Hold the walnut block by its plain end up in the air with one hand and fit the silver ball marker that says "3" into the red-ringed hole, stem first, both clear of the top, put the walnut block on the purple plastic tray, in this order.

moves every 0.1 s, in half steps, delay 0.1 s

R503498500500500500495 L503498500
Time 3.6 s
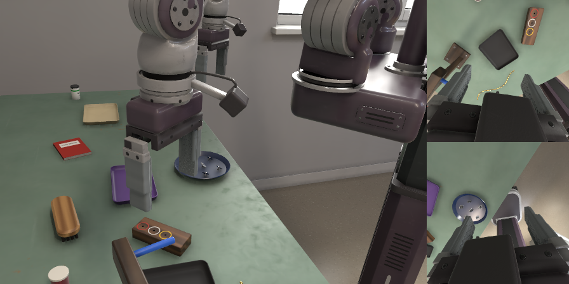C526 R502569493500600500552500585094e553464492 L486570352499600500552501586094e520458380

R499500493500492500500 L504500507501500504500
R496502480498482501485 L505504519502498509494
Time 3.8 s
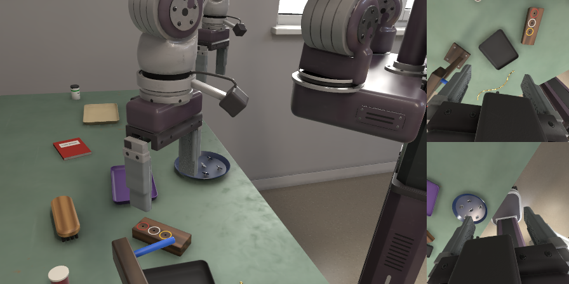C526 R502569492500600500550500587089e552464492 L486570353498600500552501586094e520458380

R490508459500464503500 L511514535506494513500
R483514441501444504486 L515526550509494521494
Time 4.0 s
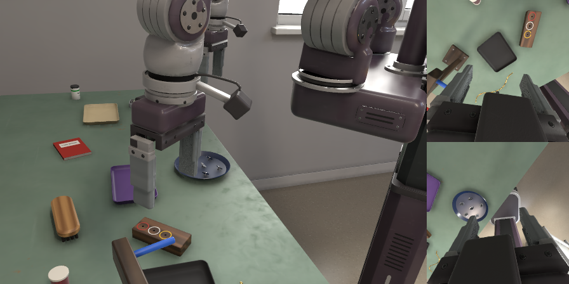C526 R501570488499600500539500592077e552465489 L487571356493600502550502587088e521457381

R478528425501432504500 L516542557512494524500
R477542418501428504486 L517554561513492525496
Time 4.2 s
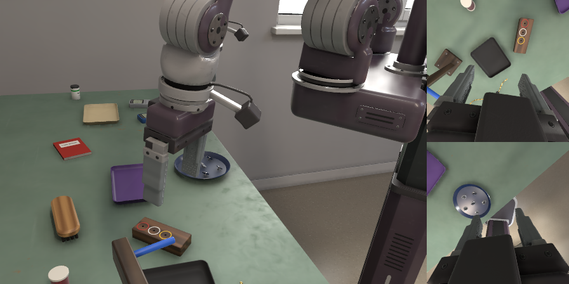C526 R498573480498600500514500599063e549468485 L488576362485599506548503588083e523458381

R476556417499426506500 L517566559512494524500
R476568417498428504489 L516574551512496521500
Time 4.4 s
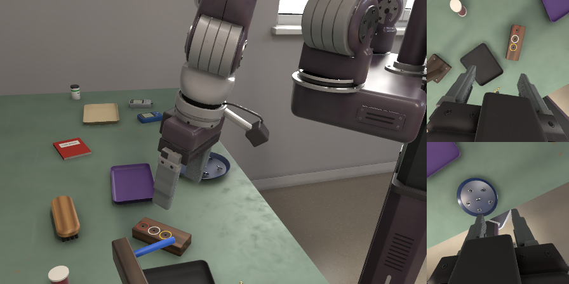C526 R495579471496600500486499599049e546473480 L490584369476597509545503589079e525465382

R477578421499432506500 L514572545512496518500
R479582427499438506496 L512566540511498517497
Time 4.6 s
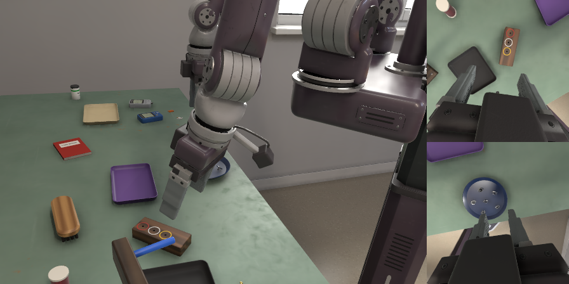C526 R493586464496600499467499594038e544477477 L491590372471595513544502590079e527469383

R484570443498452504500 L510550531507500512500
R490550462495466504500 L507534521506500508500e501534494
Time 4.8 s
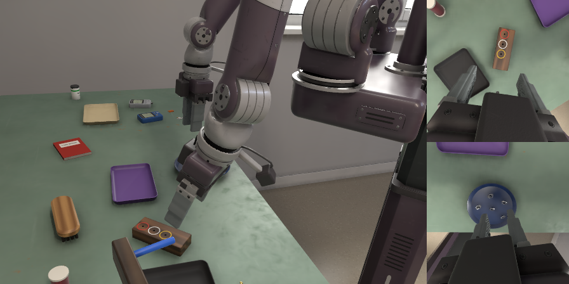C526 R490595456495600499447498585034e540485472 L492597376466593516544500590076e529477384

R495528478494482502500 L505518512
R499510493496494501500
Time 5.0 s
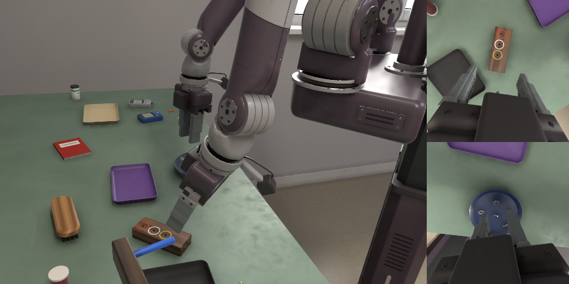C526 R489599453495600497438499579034e538491469 L492601378464592518544499590076e530482384

hold
hold
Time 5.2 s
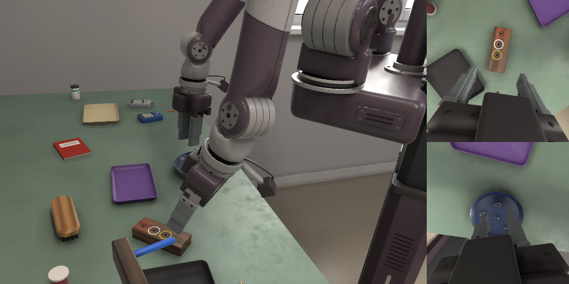C526 R489600452495600495437500578034e538492469 L492601378464591518544500590076e529482383

hold
hold
hold
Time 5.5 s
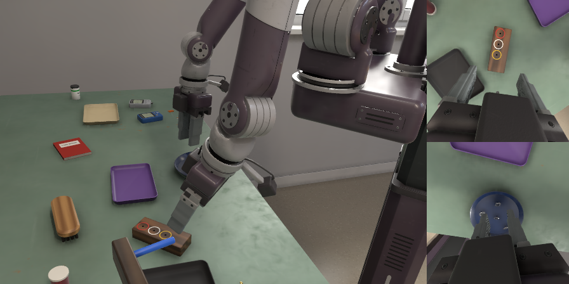C526 R489600452494600495437500578034e538492469 L492601378464591518544500590076e529482383

R504496502
hold
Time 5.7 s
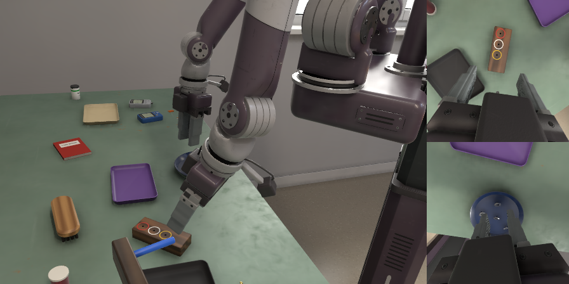C526 R489600452494600495437500578034e538492469 L492601378464591518544500590076e529482383

hold
hold
R501506502 L501502502
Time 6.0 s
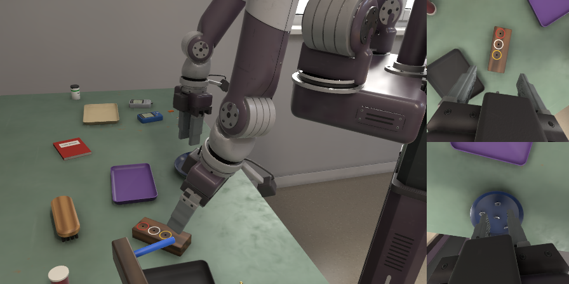C526 R489600452494600495437500578034e538492469 L492601378464591518544500590076e529482383

R504516502500498500497 L500510503500500500495
R507530505500496500500 L497520505e484516490
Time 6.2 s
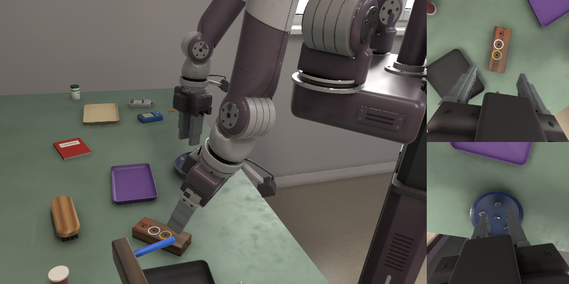C526 R489600452494600495437500578034e538492469 L492601378464591518544500590076e529483383

R509540508501496502500e493516501 L494528505498498501496e480526488
R509544508501496502500 L493532504
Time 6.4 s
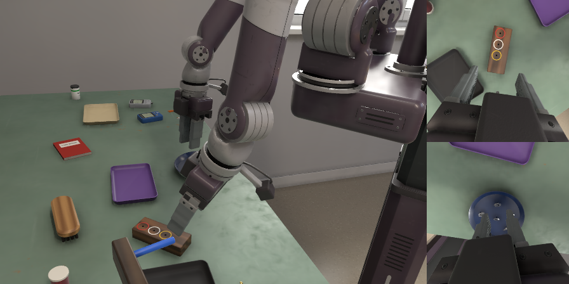C526 R490604453495600495436500577031e537494469 L492604379464591518544499590071e528485382

R509544505500496500500 L494532505
R508532504500496500500 L497522505
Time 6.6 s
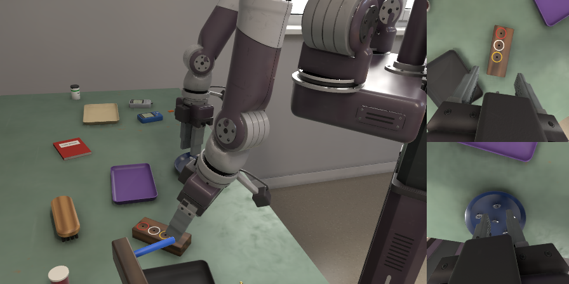C526 R491610454495600496435500576031e535499469 L490608379463591518543500590067e525490382

R507520505 L498512504
hold
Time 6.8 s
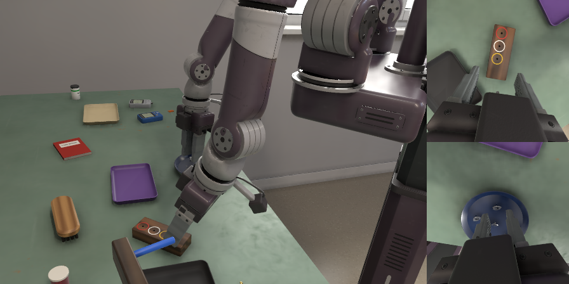C526 R491613454495600496434500575031e535500469 L490610379463591518543500590067e525491382

L501500502
hold
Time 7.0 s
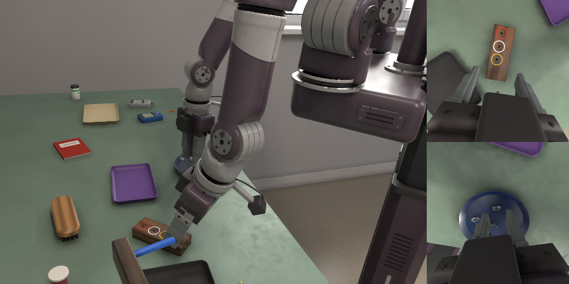C526 R492614454495600496434500575031e535501469 L489611380463591517543500590067e525492382

hold
R502506499498500501496 L500508500501500502491e491508489
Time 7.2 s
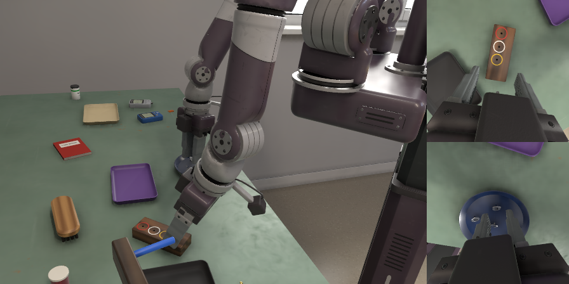C526 R492614454495600496434500575031e535501469 L489611380463591517543500590067e525492382

R502514499 L498516501e484514484
R503516500 L498520501
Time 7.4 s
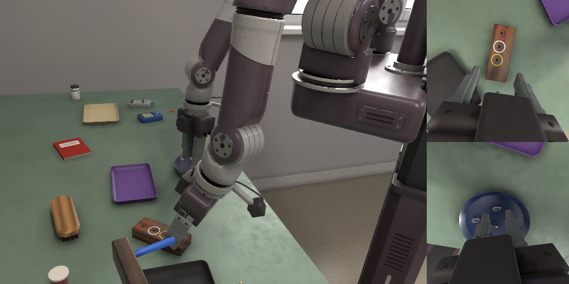C526 R492615454494600495434500575027e535502469 L489613380463591518543500590058e524493381

R503516500 L498520501
R503514500 L500518503
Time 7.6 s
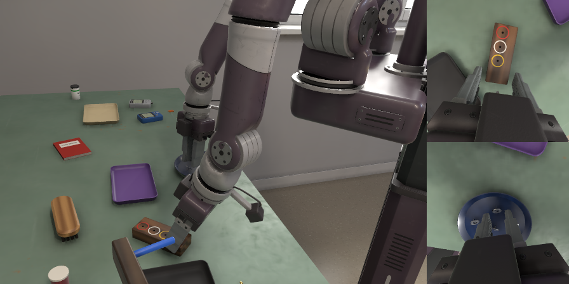C526 R492618454494600495434500575027e534504469 L489616380463591518543500590058e523496380

R503512500 L500516503
R501508502 L500512503
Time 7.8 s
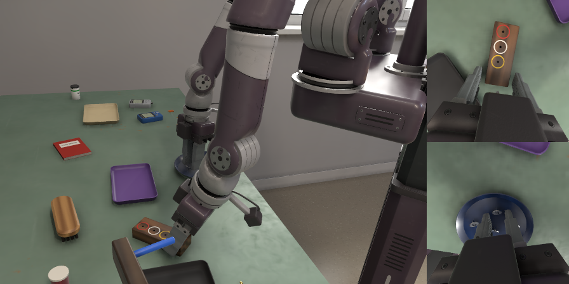C526 R492619454494600495434500575027e534505469 L488618380463591518543500590058e522497380

R501504502 L500506500
R503502500 L500502500500502500500
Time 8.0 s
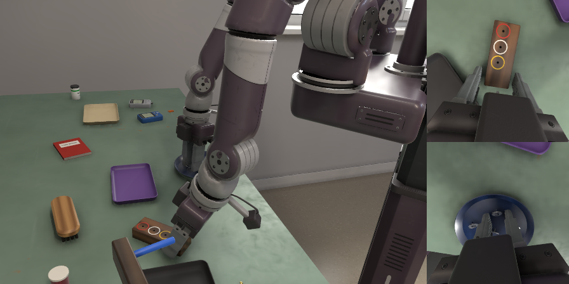C526 R492620454494600495434500575027e534506469 L488619380463591518543500590058e522499380

R503500500
hold
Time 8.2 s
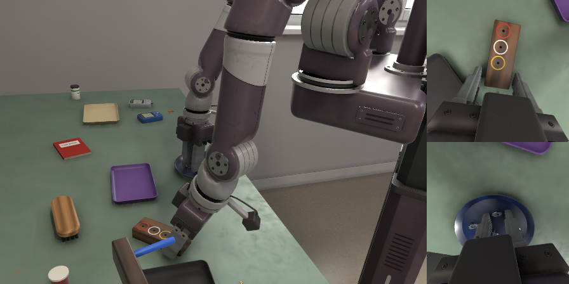C526 R492620454494600495434500575027e534506469 L488619380463591518544500590058e522499380

R501498502498498501482 L503496500500500500472
hold
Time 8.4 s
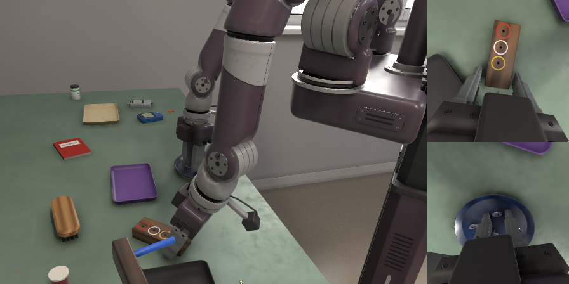C526 R492620454494600495433500574018e534506469 L488619380463591519544500590053e522499380

R503498500500500500500
hold
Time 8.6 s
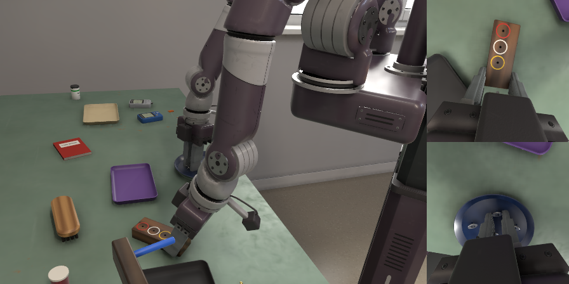C526 R492620454494600495433500574018e534506469 L488619380463591518544500590043e522499380

hold
hold
R502482499500504500500 L503492500
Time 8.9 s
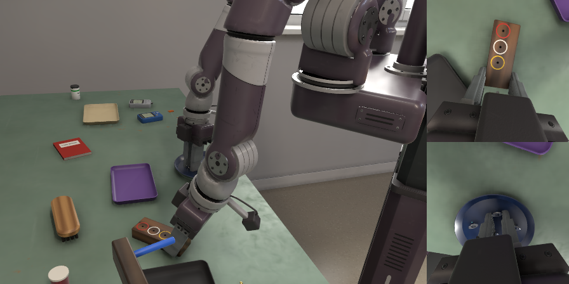C526 R492620454494600495433500574018e534506469 L488619380463591519544500590043e522499380

R500464497497512500500 L503482503
R497444490490530498500 L502472506498502501500
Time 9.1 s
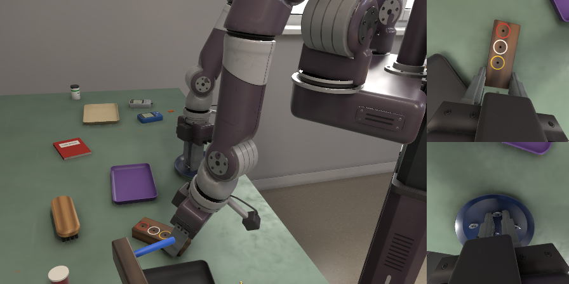C526 R492619454494600495434500575018e534505469 L488619380463591518544500590043e522498380

R493428485485546494500 L500464510500506503500
R489424480481560490500 L499458521500512503500
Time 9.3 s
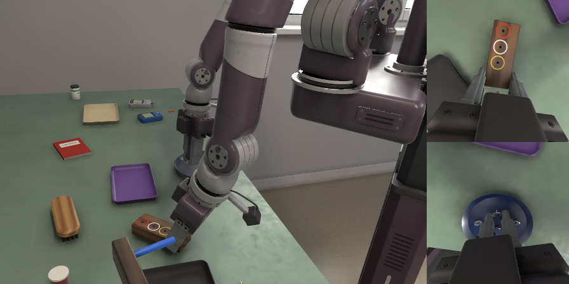C526 R491611452494599491446504584018e535497470 L488615381463591518545500589043e523494381

R488430476479568487500 L497456531501520504500
R487436475477570485500 L494460543502528506500
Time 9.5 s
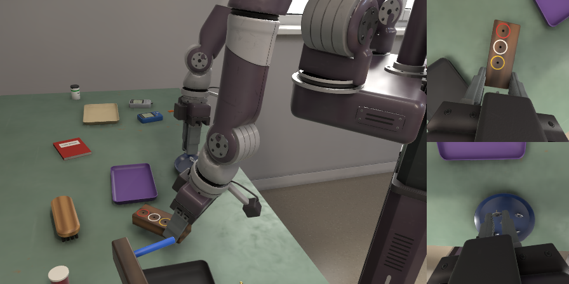C526 R490605451495599487462510592018e536495471 L488611382463591519548501588043e523492382

R486442473478572482500e501482507 L495466553502536506500e489474515
R488450473477572478500 L495470561502540509500e487482519
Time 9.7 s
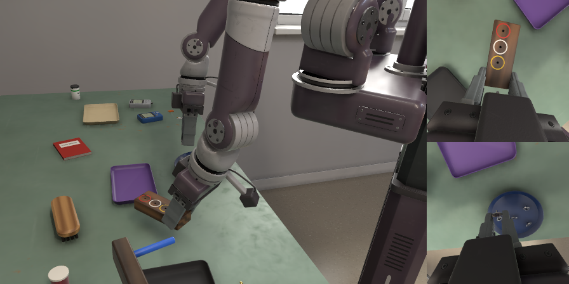C526 R488598448495598480488519597018e537491472 L487607387464590523557502582043e523488384

R487456475478570477500e498494507 L494476565503542510500e488486520
R487464475480568475500e498500510 L492480566502544512500
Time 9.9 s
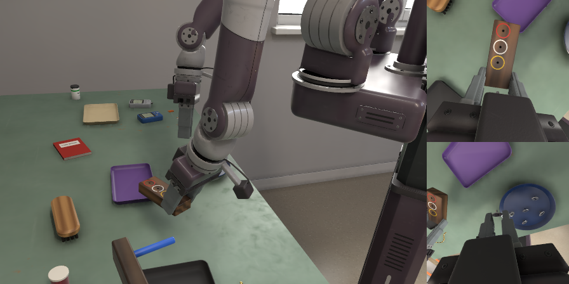C526 R487592445497596473517527595018e537489473 L486604393465589529568503573043e522485387

R488472476480566472500e494502508 L495484566503544510500e496498514
R488476476480566470500e493504504 L495486566503544510500e488500523
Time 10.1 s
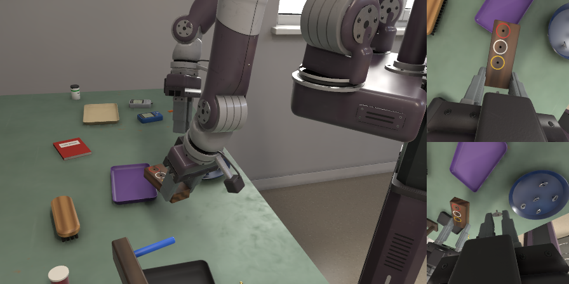C526 R485589442498594466544531584018e537489474 L485602401467588534579506561043e521484390

R487484475479566468500e489514506 L495490563503542510500e490504526
R488492476481562467500e488520505 L498492554504536507500e496508524
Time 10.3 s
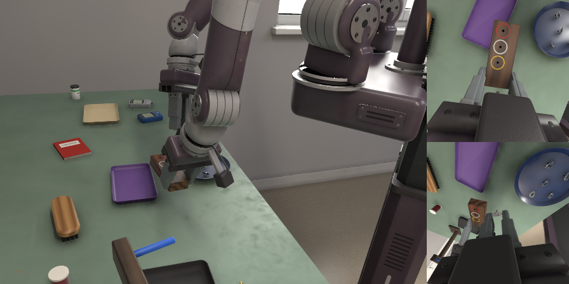C526 R484586439499592460567530568018e536489475 L484601408470587540588508547043e520484393

R489496478483556467500e487520503 L499494542504528507500
R492496484487544475500 L498496530502520506500
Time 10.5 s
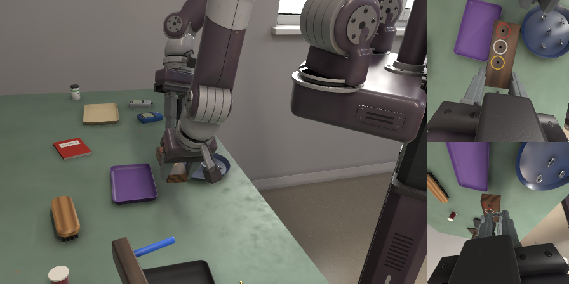C526 R482585436501588453585524548018e534491475 L484600414474585545593511534043e519485395

R497500490492528484500 L501498520503514503500
R501500494496514493500 L502498512
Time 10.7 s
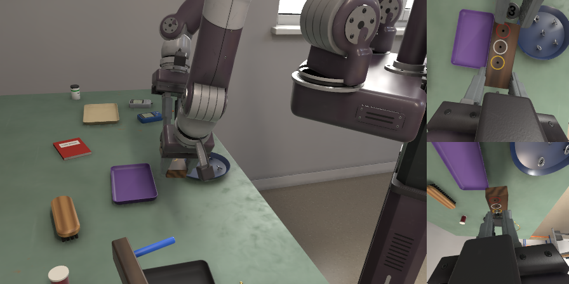C526 R481585434502586449594517531018e533493476 L483600417476585547596513526043e519485397

R502498499499504498500
hold
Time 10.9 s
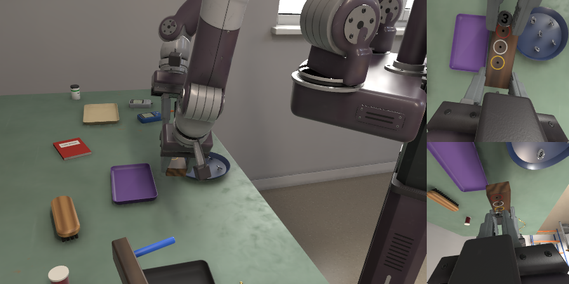C526 R480585433501585447596514524018e533493476 L483600419477584549596513524043e518486397

hold
R504504502
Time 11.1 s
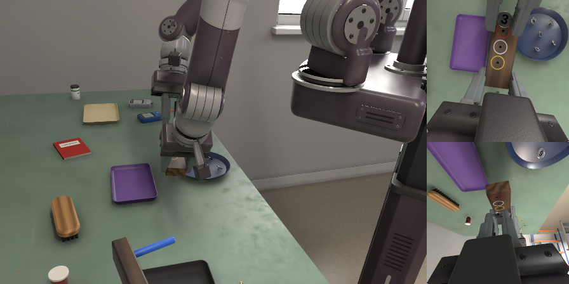C526 R480585434501585447596514524018e533494476 L483600419477584549596513524043e518486397

R504510502
R503516503
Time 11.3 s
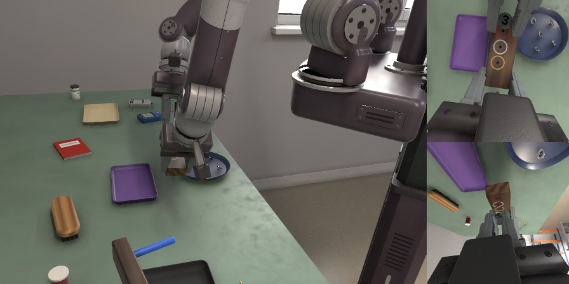C526 R481587434502585447596514524018e532494476 L483600419477584549596513524043e518486397

R503520503
R501516502
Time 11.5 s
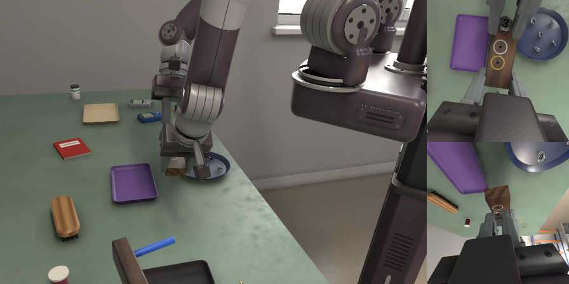C526 R480588434502585447596513524018e532495476 L483600419477584549596513524043e518486397

R501512502
hold
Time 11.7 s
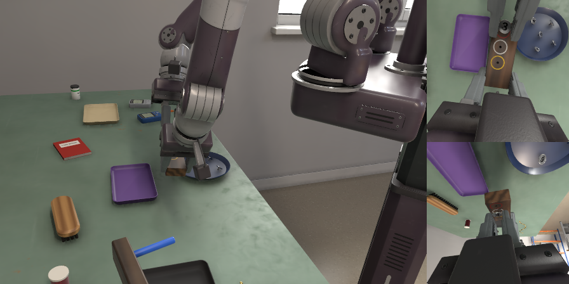C526 R480591434502585447596514525018e532497476 L483600419477584549596513524043e518486397

hold
hold
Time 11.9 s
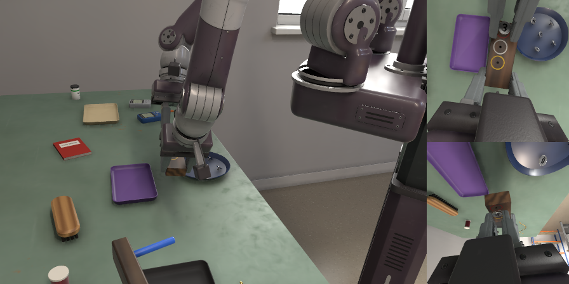C526 R480591434501585447596514524018e532498476 L483600419477584549596513524043e518486397

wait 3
R503502500
R501504502
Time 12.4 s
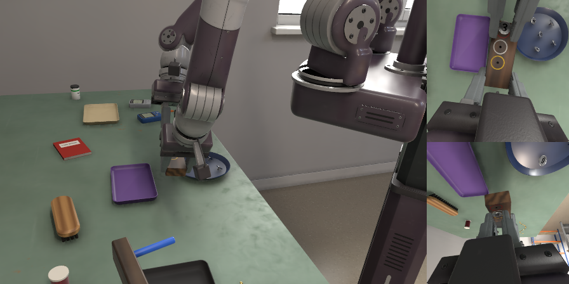C526 R480591434501585447596514524018e532498476 L483600419477584549596513524043e518486397

R501504502
R501504502
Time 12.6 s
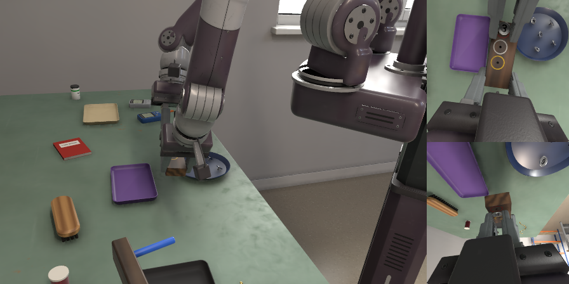C526 R480592434501585447596514525018e531498476 L483600419477584549596513524043e518486397

R501506502
R501504502
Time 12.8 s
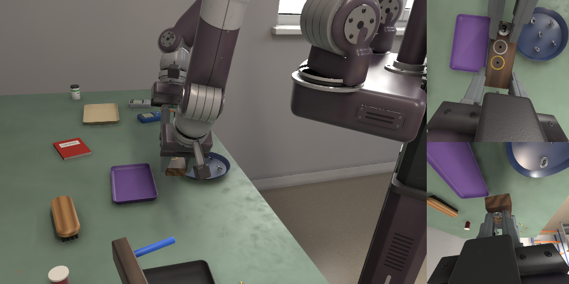C526 R480592434502585447596514525018e531499476 L483600419477584549596513524043e518486397

hold
hold
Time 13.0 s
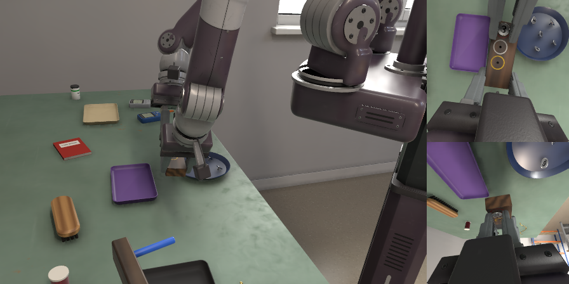C526 R480593434502585447596514525018e531499476 L483600419477584548596513524043e518486397

R504500502500500500510
hold
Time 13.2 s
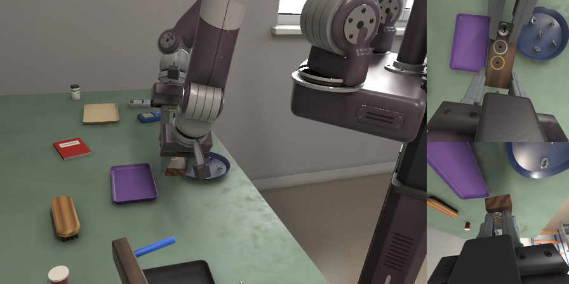C526 R480593434501585447596514524019e531499476 L483600419477584548596513524043e518486397

L503496500501500502500
hold
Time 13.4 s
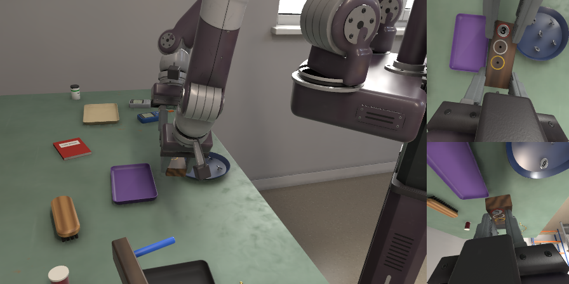C526 R480593434502585447596513525028e531500476 L483600419477584548596513524043e518486397

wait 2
R503490500
R504480505500502500505 L500496500
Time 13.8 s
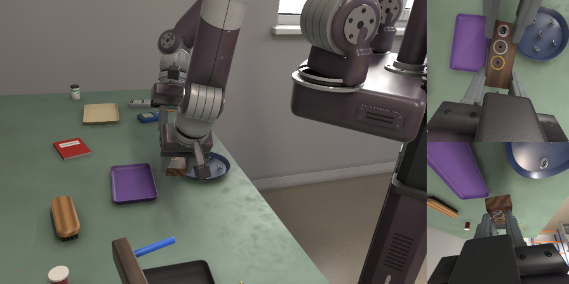C526 R480593434502585447596513525028e531499476 L483600419477584548596513524043e518486397

R499466524500506500500 L490498500499500498500
R491460549500510500513 L477498503496500495500
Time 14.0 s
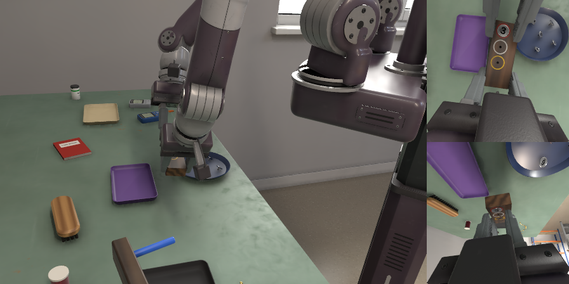C526 R480590435501585447596513523033e532496477 L483600419477584549596513524043e517486397

R481462581500514500500 L455502508495498491500
R476468603500518500511 L438508510493496488500e453514515
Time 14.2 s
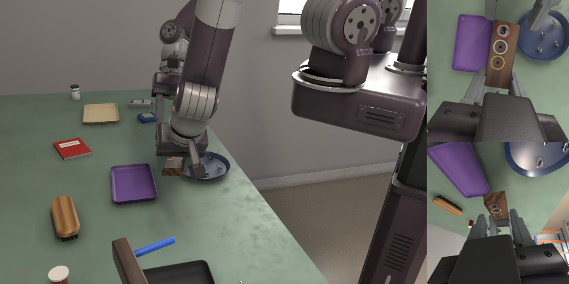C526 R478586442498585447597514519045e532492482 L479600419479586547597510524043e513486399

R474474610500522500500 L428520510491496486500e444524517
R478480606500522500504 L428528510493496488500
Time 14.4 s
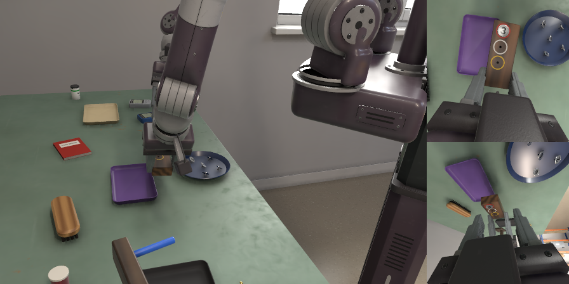C526 R475583454494585447598514511056e533490489 L471602420483588545597506525043e507489400

R485486582500516500500 L440538505492496491500
R492490556502510499500 L456544503493496495500
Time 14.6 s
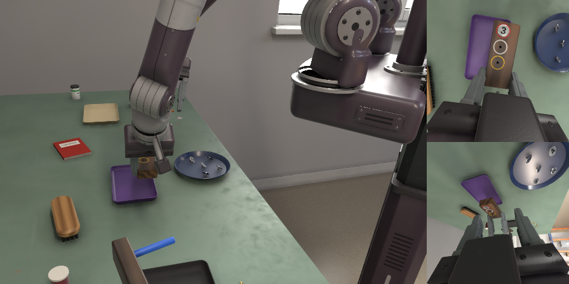C526 R473581465490584447599514503060e533489494 L463606422488590542597501526043e500493402

R497494528 L476538502496498498500
L493526501
